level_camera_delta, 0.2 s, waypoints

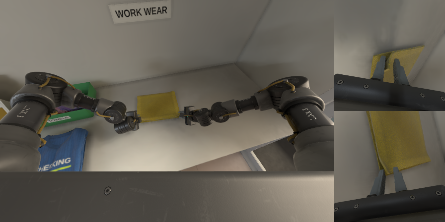R 94 638 403, -46 71 53, -12 -64 76, 20. L -192 636 375, 4 76 65, -12 -64 76, 20. Base. Head 0 56. Camera 668, 0 83 56, 100 0 0

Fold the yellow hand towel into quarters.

R511497499 L488499495 B500500500
